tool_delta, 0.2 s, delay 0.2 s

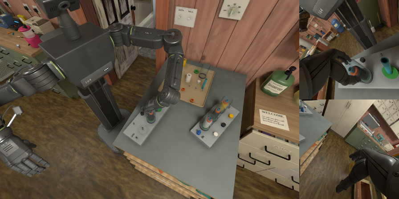R -402 477 111, 0 100 0, 75 0 -67, 81, tips 13 -10 103, 18 89 104, 3 90 105, -11 90 102, -24 88 86. L -21 652 385, 0 100 -1, 98 0 -18, 50, tips 19 -7 105, 20 -70 105, 5 -70 105, -8 -36 47, -18 -35 42. Base. Camera 1651, -3 81 58, 100 4 0

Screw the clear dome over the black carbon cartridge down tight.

R500500500500500500500t500500500 L499500484500500502508t498505499i500493500m500494500r500500501l500500500 B500500500
